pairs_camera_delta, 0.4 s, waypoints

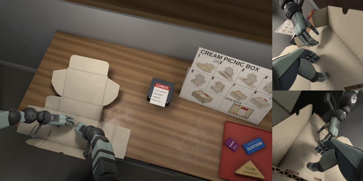R -254 212 1058, -1 37 93, -84 -50 19, 46, tips 13 10 104, 18 68 105, 3 69 106, -10 69 102. L -361 174 1090, 0 37 93, -100 9 -3, 51, tips 13 -9 104, 17 -70 105, 4 -74 105, -11 -76 102. Base. Camera 1952, 0 -37 -93

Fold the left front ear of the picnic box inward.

R: position x=-14 y=+8 z=+22 rotation rx=-0.1 ry=+0.2 rz=+0.2 grip=-1 thumb thumb_x=+1 thumb_y=-1 thumb_z=+0 index index_x=+0 index_y=+1 index_z=+0 middle middle_x=+0 middle_y=+0 middle_z=+0 ring ring_x=+0 ring_y=+0 ring_z=+0 | L: position x=-3 y=+5 z=+8 rotation rx=-0.5 ry=-0.1 rz=+0.0 grip=+4 thumb thumb_x=+0 thumb_y=+3 thumb_z=+0 index index_x=+0 index_y=-4 index_z=+0 middle middle_x=+0 middle_y=+0 middle_z=+0 ring ring_x=+0 ring_y=+0 ring_z=+0 | base forward=+0 left=+0 turn_left=+0.0
